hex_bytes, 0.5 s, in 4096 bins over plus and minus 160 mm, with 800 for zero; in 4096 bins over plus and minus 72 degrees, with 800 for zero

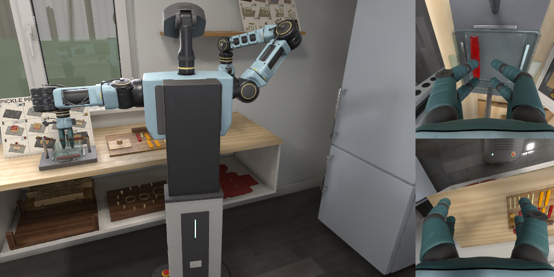R 89 339 1437, 0 100 0, -99 0 -17, 112, tips 19 -66 131, 19 66 131, -19 66 131, -19 -66 131. L -666 572 1298, 5 99 -14, -37 15 92, 20, tips 19 19 131, 19 -18 131, -19 -18 131, -19 18 131. Base. Camera 656, 0 38 92, 100 -1 0

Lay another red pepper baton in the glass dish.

8008008008008008000008008008008008008008008008008008008007FF8054AD7AB7FF802C61800800800800800800800800800800800800800800800
